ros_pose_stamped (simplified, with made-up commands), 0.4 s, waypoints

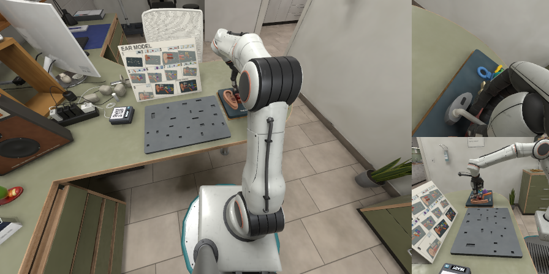R 718 -39 84, 0 1 -100, 25 -97 -1, 13, tips 21 51 177, 34 85 178, 9 85 178, -14 61 80, -31 60 73. Camera 13 156 602, 56 0 -83, 0 -100 0
pose: {position: {x: 0.7183, y: -0.0392, z: 0.0842}, orientation: {x: -0.992, y: -0.125, z: 0.000, w: 0.003}}
gripper: {position: 0.0128}
thumb: {thumb_x: 0.0208, thumb_y: 0.0506, thumb_z: 0.1770}
index: {index_x: 0.0335, index_y: 0.0847, index_z: 0.1777}
middle: {middle_x: 0.0090, middle_y: 0.0847, middle_z: 0.1776}
ring: {ring_x: -0.0140, ring_y: 0.0611, ring_z: 0.0796}
little: {little_x: -0.0313, little_y: 0.0596, little_z: 0.0726}

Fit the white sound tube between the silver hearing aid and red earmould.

pose: {position: {x: 0.7152, y: -0.0397, z: 0.0925}, orientation: {x: -0.992, y: -0.125, z: 0.000, w: 0.003}}
gripper: {position: 0.0158}
thumb: {thumb_x: 0.0208, thumb_y: 0.0474, thumb_z: 0.1771}
index: {index_x: 0.0336, index_y: 0.0844, index_z: 0.1778}
middle: {middle_x: 0.0090, middle_y: 0.0852, middle_z: 0.1776}
ring: {ring_x: -0.0139, ring_y: 0.0593, ring_z: 0.0879}
little: {little_x: -0.0313, little_y: 0.0573, little_z: 0.0795}
